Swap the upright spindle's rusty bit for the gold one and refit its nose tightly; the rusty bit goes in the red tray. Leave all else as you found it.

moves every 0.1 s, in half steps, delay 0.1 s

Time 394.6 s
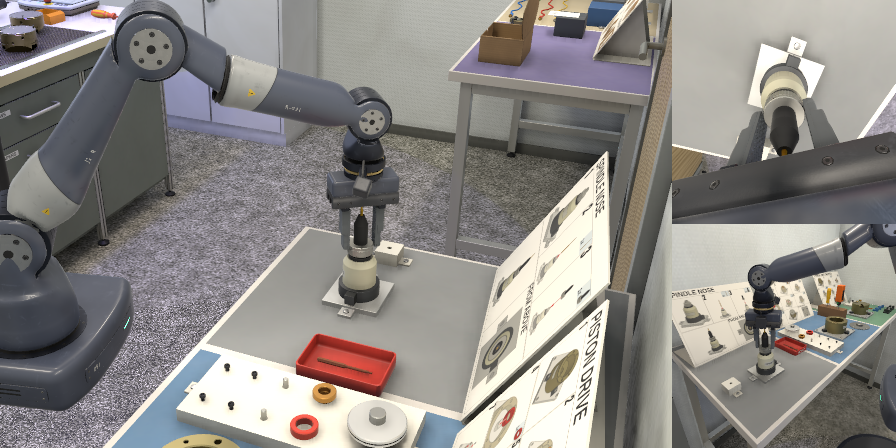C529 R512662526499600499401499486042e437571508

R500500500500602500500
R500500500498600499500
R500500500498600499500
R500500500501602498500
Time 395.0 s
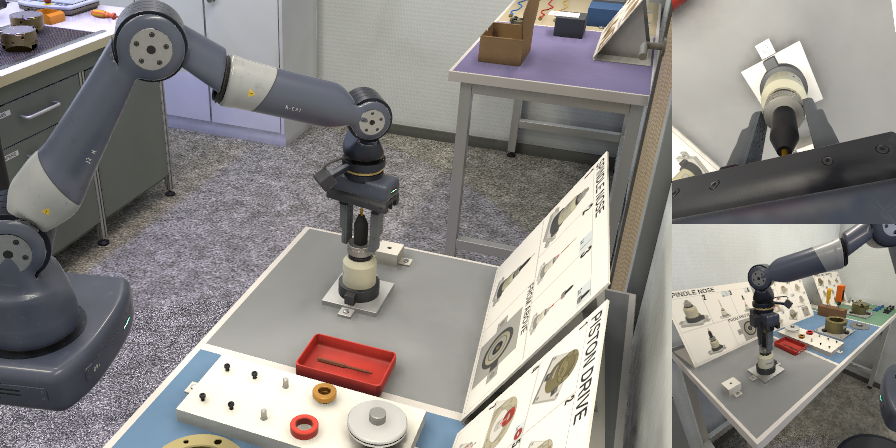C529 R512662526499600499425500567042e437571508

R500500500499600497500
R500500500498602499500
R501500498498604499500
R501500498498602499500
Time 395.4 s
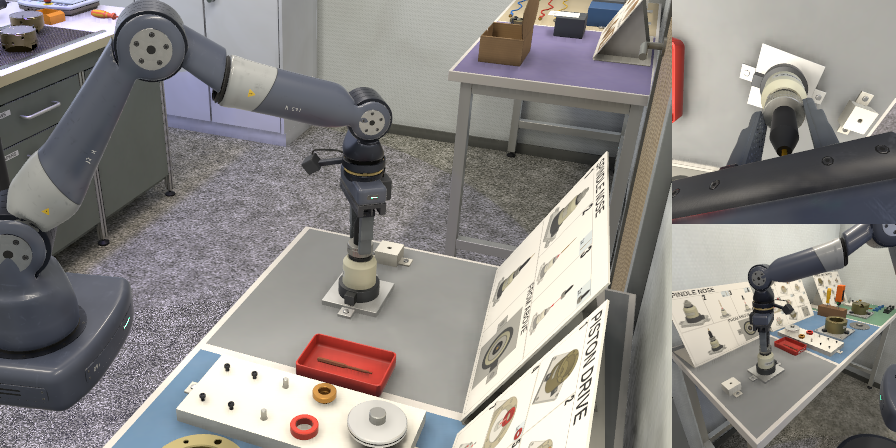C529 R512662526499600500484500599042e437571508

R501500498498600499500
R501500498498600499500
R501500498498602499500
R499500497498602499500
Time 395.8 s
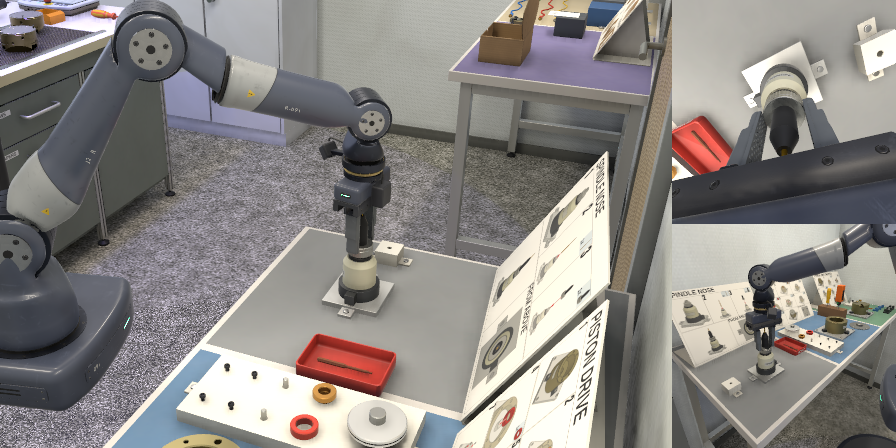C529 R512662526499600500565500576042e437571508

R499500497497602501500
R499500497497602501500
R499500497499602502500
R499500497500596500500
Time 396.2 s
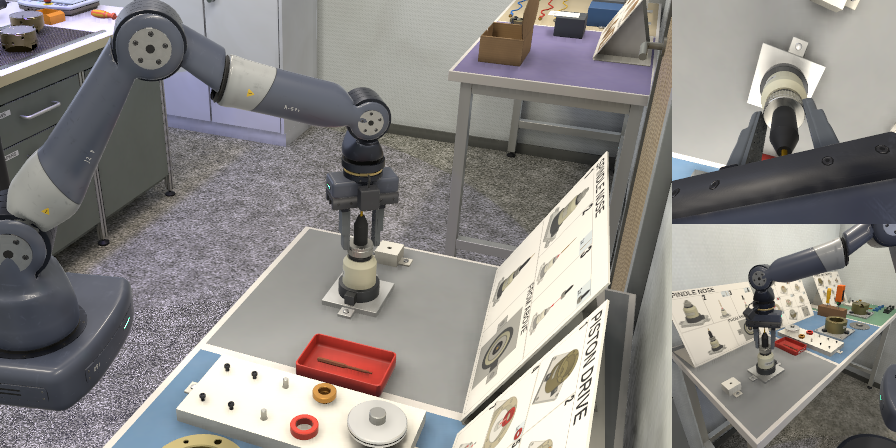C529 R512662526500600500600500508042e437571508

R499498497500574500500
R499498497500550500500
R499498497500542500500
R499498497500540500500
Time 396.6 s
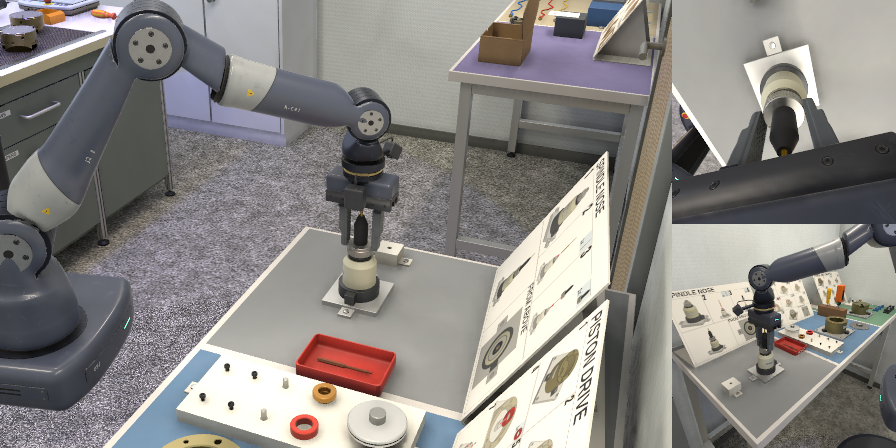C529 R512662526500600500592500462042e437571508

R499498497500542500500
R499498497500538500500
R498498499500526500500
hold
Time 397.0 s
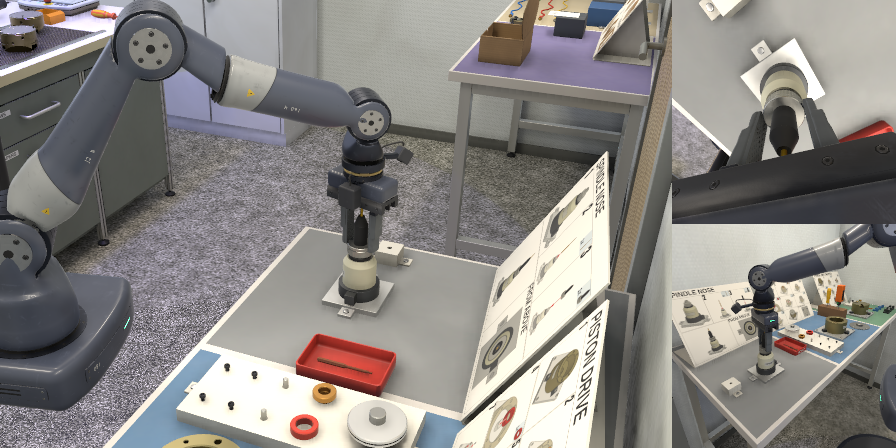C529 R512662526499600500577500436042e437571508

hold
R499498497500502500516
hold
hold
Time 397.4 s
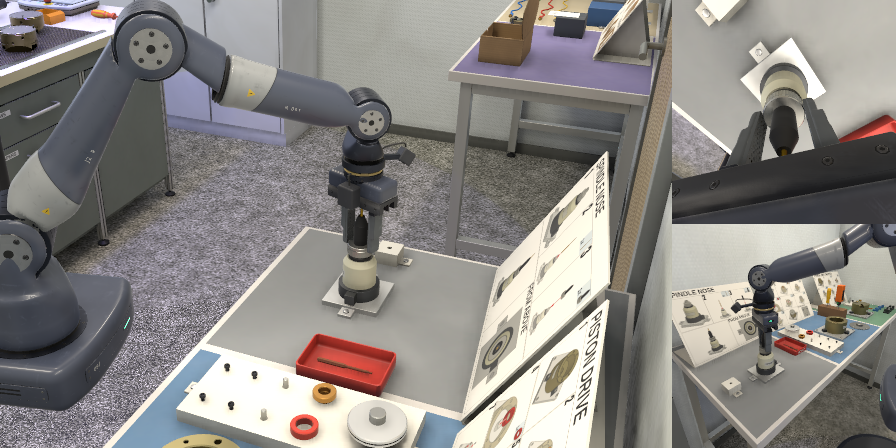C529 R513662526500600500575500434052e437571508

R497500501500502500500
R497496501500502500512
R498480499
R497458498
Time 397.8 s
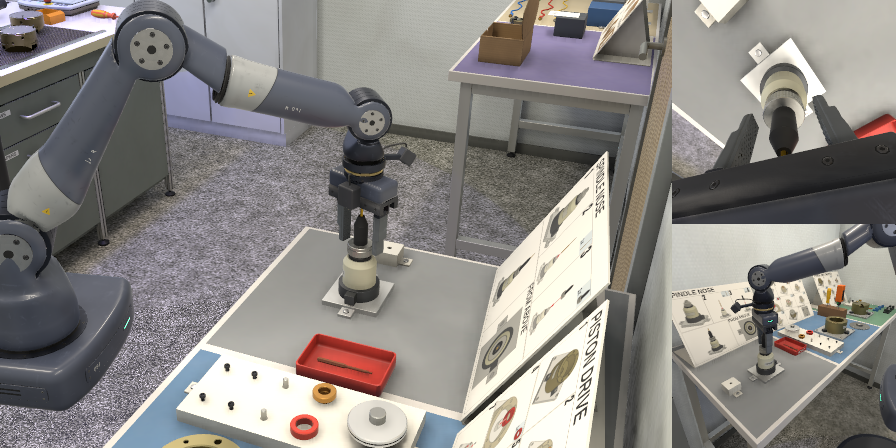C529 R513662526499600499575500433067e437571508

R497432498
R497412498501500498500
R486408496504500490500
R477412492505500482500
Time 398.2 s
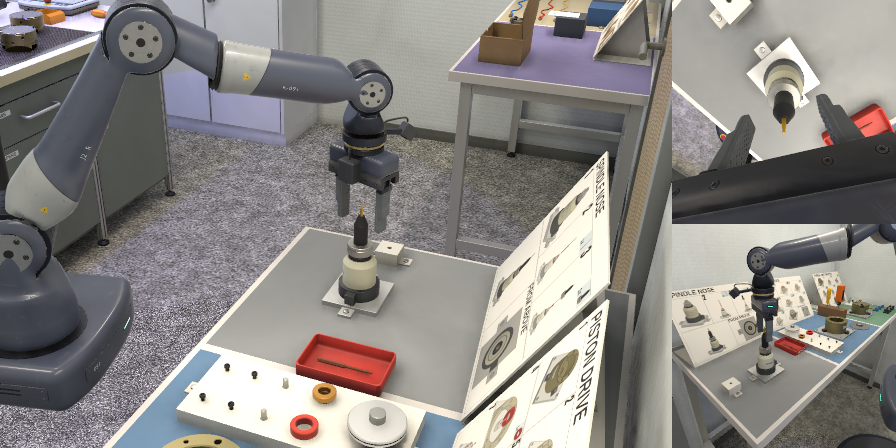C529 R512646526501600500574499433070e430566507

R466432490505500473500
R461454490507500467500
R463468491506500471500
R472476492505500477500
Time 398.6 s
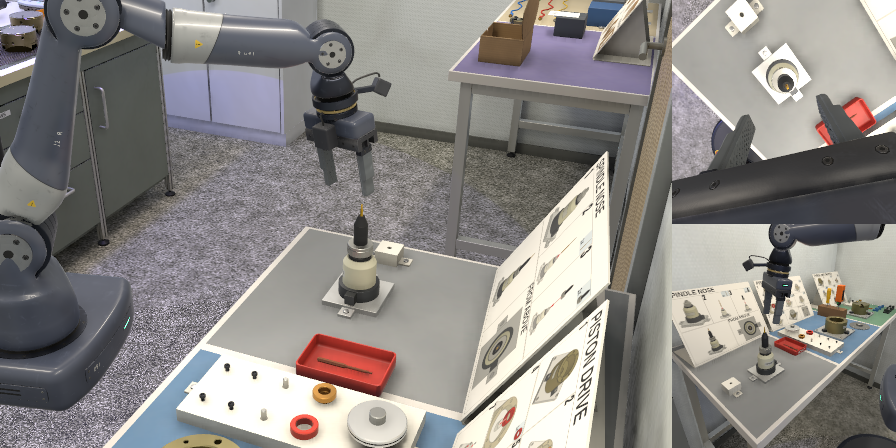C529 R506634525519598504573488433070e415557503

R486486496503500488500
hold
R498500499
hold
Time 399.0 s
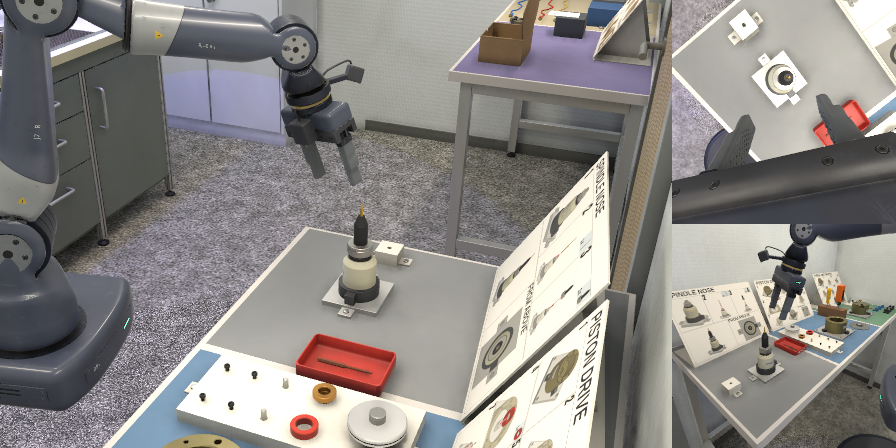C529 R503631524530595506572482433070e405554501

hold
hold
hold
hold
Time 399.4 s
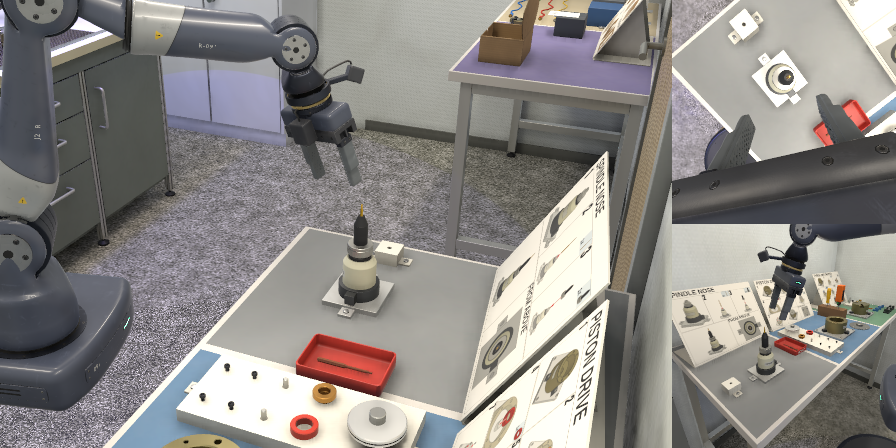C529 R502631524530595506572482433070e405554501

hold
hold
hold
hold
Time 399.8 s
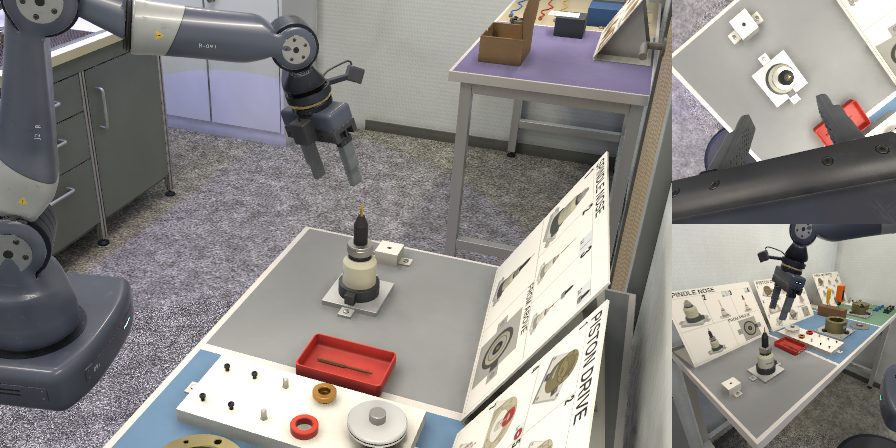C529 R502631524530595506572482433070e405554501

done
